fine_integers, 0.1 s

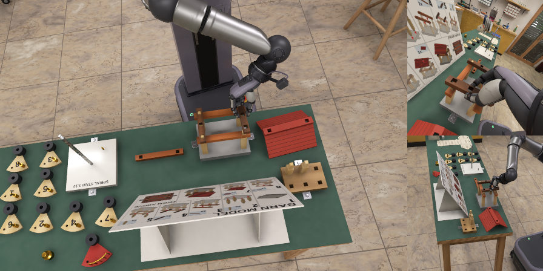R 524 -37 154, 43 -9 -90, -20 -98 0, 6, tips 11 26 104, 13 51 105, 6 38 52, -8 37 46. Base. Camera 946 -204 958, -44 5 -90, 29 95 -9
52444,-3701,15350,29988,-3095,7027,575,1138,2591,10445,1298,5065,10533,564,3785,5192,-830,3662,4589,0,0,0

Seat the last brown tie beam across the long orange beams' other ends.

52441,-3831,14902,29878,-3542,7575,0,1435,4496,9842,1616,3208,9748,564,3786,5283,-830,3661,4680,2,-2,-2
